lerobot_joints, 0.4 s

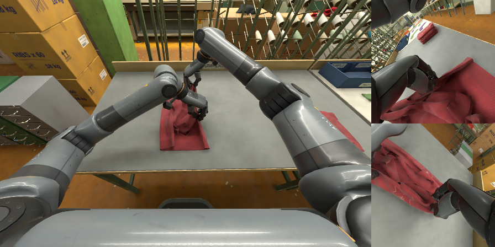R joints 74 28 -48 61 89 -85 -49, 668 -44 80, 0 -18 -98, -2 98 -18, 0, tips 16 46 120, 24 58 124, 6 58 124, -13 53 121. L joints 47 37 -43 116 77 -73 -16, 476 -53 60, -1 -7 -100, -3 100 -7, 0, tips 17 -46 121, 24 -57 125, 6 -56 124, -13 -50 121. Torso joints 535. Base. Head 0 53. Camera 124 -1 482, 60 0 -80, 0 -100 0
{"right_j1.pos": 74.1, "right_j2.pos": 28.0, "right_j3.pos": -47.6, "right_j4.pos": 60.6, "right_j5.pos": 88.8, "right_j6.pos": -85.4, "right_j7.pos": -49.1, "right_grip.pos": 0, "right_thumb_x.pos": 16.3, "right_thumb_y.pos": 45.8, "right_thumb_z.pos": 120.0, "right_index_x.pos": 24.5, "right_index_y.pos": 57.8, "right_index_z.pos": 124.1, "right_middle_x.pos": 5.6, "right_middle_y.pos": 58.2, "right_middle_z.pos": 123.8, "right_ring_x.pos": -13.1, "right_ring_y.pos": 53.1, "right_ring_z.pos": 121.4, "left_j1.pos": 46.7, "left_j2.pos": 36.6, "left_j3.pos": -43.0, "left_j4.pos": 116.2, "left_j5.pos": 76.8, "left_j6.pos": -72.8, "left_j7.pos": -16.0, "left_grip.pos": 0, "left_thumb_x.pos": 17.3, "left_thumb_y.pos": -45.9, "left_thumb_z.pos": 120.7, "left_index_x.pos": 24.4, "left_index_y.pos": -56.9, "left_index_z.pos": 125.0, "left_middle_x.pos": 5.6, "left_middle_y.pos": -55.6, "left_middle_z.pos": 124.2, "left_ring_x.pos": -12.9, "left_ring_y.pos": -50.3, "left_ring_z.pos": 121.2, "t1.pos": 535.2, "forward.pos": 0.0, "left.pos": 0.0, "turn_left.pos": 0.0, "pan.pos": 0.0, "tilt.pos": 53.0}

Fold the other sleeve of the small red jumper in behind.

{"right_j1.pos": 76.1, "right_j2.pos": 24.4, "right_j3.pos": -49.6, "right_j4.pos": 56.5, "right_j5.pos": 87.0, "right_j6.pos": -85.3, "right_j7.pos": -48.8, "right_grip.pos": 0, "right_thumb_x.pos": 21.4, "right_thumb_y.pos": 71.6, "right_thumb_z.pos": 105.4, "right_index_x.pos": 22.5, "right_index_y.pos": 37.2, "right_index_z.pos": 114.7, "right_middle_x.pos": 5.6, "right_middle_y.pos": 47.4, "right_middle_z.pos": 118.8, "right_ring_x.pos": -13.2, "right_ring_y.pos": 53.8, "right_ring_z.pos": 121.4, "left_j1.pos": 43.6, "left_j2.pos": 38.9, "left_j3.pos": -41.1, "left_j4.pos": 117.9, "left_j5.pos": 78.1, "left_j6.pos": -71.5, "left_j7.pos": -18.4, "left_grip.pos": 0, "left_thumb_x.pos": 22.4, "left_thumb_y.pos": -74.3, "left_thumb_z.pos": 104.4, "left_index_x.pos": 22.4, "left_index_y.pos": -33.4, "left_index_z.pos": 113.8, "left_middle_x.pos": 5.6, "left_middle_y.pos": -44.7, "left_middle_z.pos": 118.7, "left_ring_x.pos": -13.0, "left_ring_y.pos": -50.9, "left_ring_z.pos": 121.1, "t1.pos": 535.2, "forward.pos": 0.0, "left.pos": 0.0, "turn_left.pos": 0.0, "pan.pos": 0.0, "tilt.pos": 53.0}
